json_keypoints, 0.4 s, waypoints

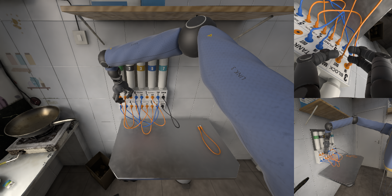R 844 274 325, 34 -6 -94, -60 75 -27, 23, tips 0 -22 159, 15 22 160, -15 24 161. Base. Head 7 31. Camera 148 13 772, 85 11 -52, 13 -99 0
{"arm": {"points": [803.0, 281.1, 437.7, 857.1, 258.3, 330.9, 831.6, 290.4, 319.6], "thumb": [0.0, -22.1, 158.6], "index": [15.2, 22.2, 160.1], "middle": [-15.2, 23.8, 161.0]}, "base": [0.0, 0.0, 0.000], "head": [0.130, 0.537]}

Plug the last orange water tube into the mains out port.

{"arm": {"points": [789.7, 174.7, 460.9, 838.5, 151.1, 352.0, 815.9, 182.6, 342.4], "thumb": [0.0, -21.7, 158.6], "index": [15.2, 20.6, 160.1], "middle": [-15.2, 21.6, 160.8]}, "base": [0.1, 0.0, 0.000], "head": [0.129, 0.538]}
